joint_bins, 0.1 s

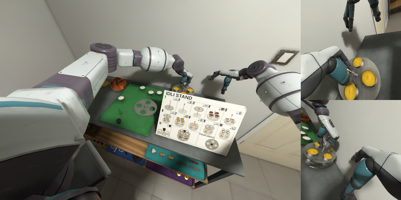R joints 95 11 -68 50 90 -50 -30, 960 104 194, 11 18 -98, 52 83 21, 119, tips 21 -14 152, 30 130 154, 6 130 154. L joints 107 50 -100 80 81 -41 15, 874 313 126, 0 0 -100, -94 34 0, 7, tips 22 -39 153, 24 -75 155, 8 -56 79. Torso joints 506. Base. Head 42 43. Camera 160 55 630, 54 49 -69, 67 -74 0

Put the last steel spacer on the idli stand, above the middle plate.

128 128 128 128 128 128 128 255 128 128 128 128 128 128 128 128 128 130 129 129 129 129 125 128 31 128 131 128 128 125 128 128 128 130 128 128 128 128 128 128
